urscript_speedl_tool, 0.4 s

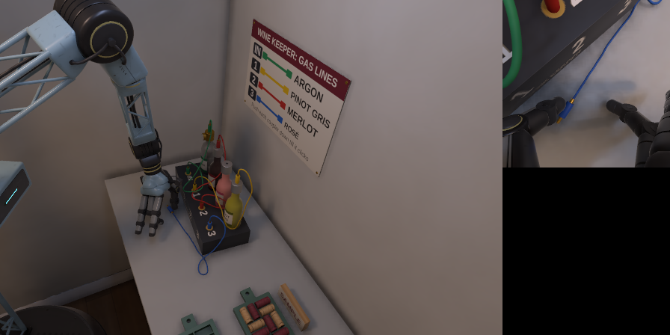R -203 917 801, 27 94 -21, -38 -10 -92, 66, tips 0 -46 171, 30 124 157, 0 44 173, -30 123 159. Base. Camera 942, 7 64 77, 99 -12 0

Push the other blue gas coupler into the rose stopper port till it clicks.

speedl(in_tool([-0.050, 0.054, -0.005, -0.02, -0.62, 0.38]), a=5)
rq_move(143)
set_thumb([0.000, 0.000, 0.000])
set_index([0.000, 0.000, 0.000])
set_middle([0.000, 0.000, 0.000])
set_ring([0.000, 0.000, 0.000])
set_base([0.000, 0.000, 0.000])
